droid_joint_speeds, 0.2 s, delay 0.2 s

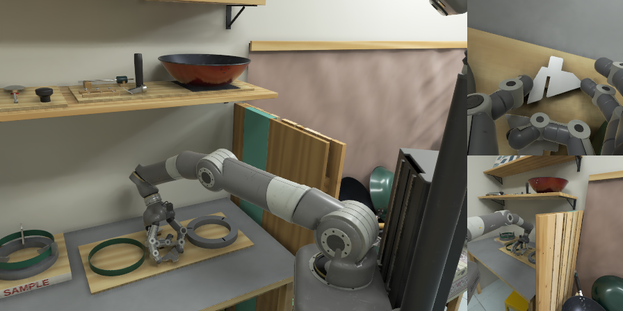R joints 28 78 -9 39 -33 127 -130, 572 -279 32, -49 39 -78, 63 78 0, 63, tips 0 -28 175, 30 71 178, 0 58 179, -30 -25 119. Torso joints 765. Base. Camera 215 776 809, 14 -93 -35, -99 -16 4

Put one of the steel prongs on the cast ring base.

[0.00, -0.04, -0.02, 0.03, -0.02, 0.04, 0.02, 0.69, 0.000, 0.000, 0.000, 0.000, 0.000, 0.000, 0.000, 0.000, 0.000, 0.000, 0.000, 0.000, 0.000, 0.000, 0.000, 0.00]
